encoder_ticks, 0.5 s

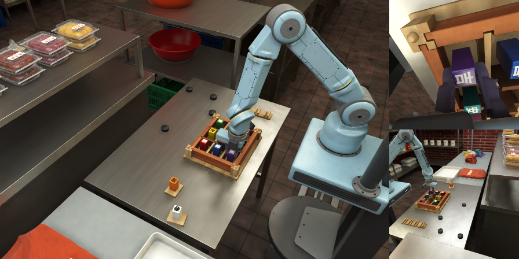R joints -22 42 13 127 -39 17 -29, 397 215 72, -1 0 -100, 100 -1 -1, 25. Torso joints 502. Camera 142 1046 938, 35 -67 -66, -88 -48 3
1793,2527,2191,3489,1610,2243,1722,25,502

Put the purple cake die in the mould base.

1792,2529,2190,3488,1609,2240,1723,40,502
